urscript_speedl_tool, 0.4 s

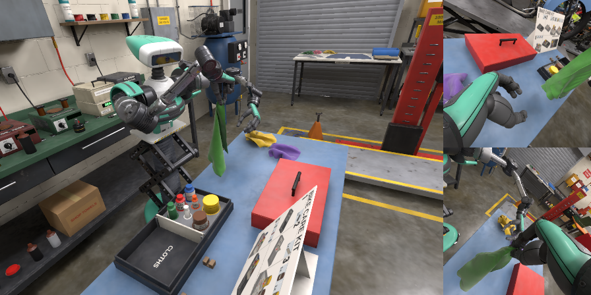R -16 293 889, 6 99 12, 41 -13 90, 0, tips 15 41 125, 24 48 125, 7 50 126, -10 43 56, -22 42 51. L 77 479 1040, -71 56 -43, -62 -21 76, 34, tips 15 -22 124, 24 -72 125, 7 -71 125, -10 -41 65, -21 -39 59. Base. Camera 663, -3 49 87, 100 5 0

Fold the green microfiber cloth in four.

speedl(in_tool([0.000, 0.000, 0.000, 0.00, 0.00, 0.00]), a=5) # right
rq_move(255) # right
set_thumb([0.000, 0.000, 0.000]) # right
set_index([0.000, 0.000, 0.000]) # right
set_middle([0.000, 0.000, 0.000]) # right
set_ring([0.000, 0.000, 0.000]) # right
set_little([0.000, 0.000, 0.000]) # right
speedl(in_tool([0.000, 0.000, 0.000, 0.00, 0.00, 0.00]), a=5) # left
rq_move(165) # left
set_thumb([-0.001, -0.003, 0.001]) # left
set_index([0.000, 0.000, 0.000]) # left
set_middle([0.000, 0.000, 0.000]) # left
set_ring([0.000, 0.000, 0.000]) # left
set_little([0.000, 0.000, 0.000]) # left
set_base([0.000, 0.000, 0.000])
